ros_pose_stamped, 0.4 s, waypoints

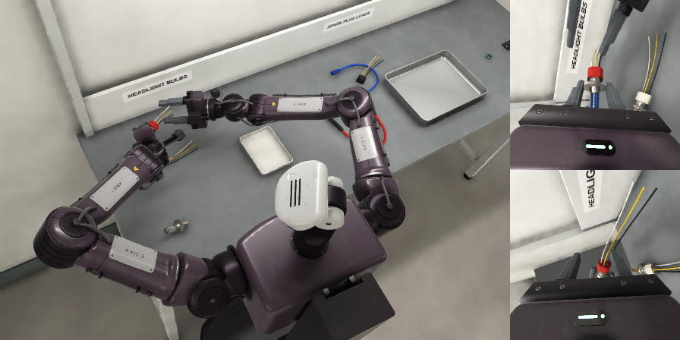R 657 116 1004, 42 89 -19, -26 -8 -96, 56. L 607 188 998, 82 -16 -55, -58 -21 -79, 41. Base. Camera -194 342 2110, 43 -30 -85, -43 -90 10
right_pose: {position: {x: 0.6572, y: 0.1162, z: 1.0039}, orientation: {x: -0.732, y: 0.244, z: -0.075, w: 0.631}}
right_gripper: {position: 0.0564}
left_pose: {position: {x: 0.6069, y: 0.1875, z: 0.9984}, orientation: {x: -0.661, y: 0.583, z: -0.409, w: 0.237}}
left_gripper: {position: 0.0406}
base: {forward: 0.0000, left: 0.0000, turn_left: 0.000}

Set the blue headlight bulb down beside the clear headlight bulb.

right_pose: {position: {x: 0.6572, y: 0.1164, z: 1.0040}, orientation: {x: -0.733, y: 0.244, z: -0.075, w: 0.631}}
left_pose: {position: {x: 0.5707, y: 0.1424, z: 0.9881}, orientation: {x: -0.766, y: 0.550, z: -0.329, w: 0.042}}
left_gripper: {position: 0.0267}
base: {forward: 0.0000, left: -0.0001, turn_left: 0.000}
